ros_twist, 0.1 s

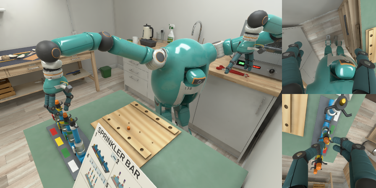R 262 -763 246, 5 -6 -100, 67 -74 8, 18, tips 0 -18 146, 12 16 146, -12 17 147. L 324 98 331, 0 0 -100, 0 -100 0, 126, tips 0 75 145, 12 -74 147, -12 -74 147. Base. Camera 828 -642 635, -79 31 -53, 36 93 2

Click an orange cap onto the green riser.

right_twist: {linear: {x: 0.011, y: -0.012, z: -0.015}, angular: {x: 0.00, y: 0.00, z: 0.00}}
right_gripper: {position: 0.018}
right_thumb: {thumb_x: 0.000, thumb_y: 0.000, thumb_z: 0.000}
right_index: {index_x: 0.000, index_y: 0.000, index_z: 0.000}
right_middle: {middle_x: 0.000, middle_y: 0.000, middle_z: 0.000}
left_twist: {linear: {x: 0.000, y: 0.000, z: 0.000}, angular: {x: 0.00, y: 0.00, z: 0.00}}
left_gripper: {position: 0.126}
left_thumb: {thumb_x: 0.000, thumb_y: 0.000, thumb_z: 0.000}
left_index: {index_x: 0.000, index_y: 0.000, index_z: 0.000}
left_middle: {middle_x: 0.000, middle_y: 0.000, middle_z: 0.000}
cmd_vel: {linear: {x: 0.000, y: 0.000}, angular: {z: 0.00}}
